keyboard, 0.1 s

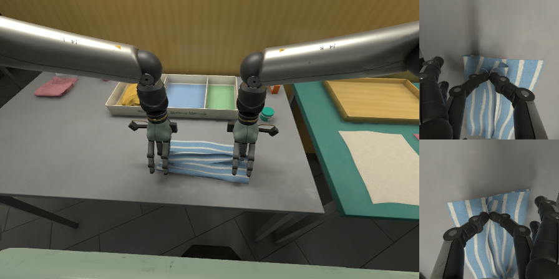R 112 521 337, -1 98 -20, -12 -20 -97, 0, tips 0 -9 145, 23 79 144, 0 7 147, -23 79 144. L -155 521 344, 0 98 -19, 11 19 98, 0, tips 0 9 145, 23 -79 144, 0 -6 147, -23 -79 145. Base. Head 3 52. Camera 559, 0 79 61, 100 0 0

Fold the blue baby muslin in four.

R> f2 i2 z16 thumb 0 -12 3 index 0 5 -3 middle 0 17 5 ring 0 6 -4 L> f2 i2 j1 z15 thumb 0 13 2 index 0 -3 -2 middle 0 -17 4 ring 0 -5 -3
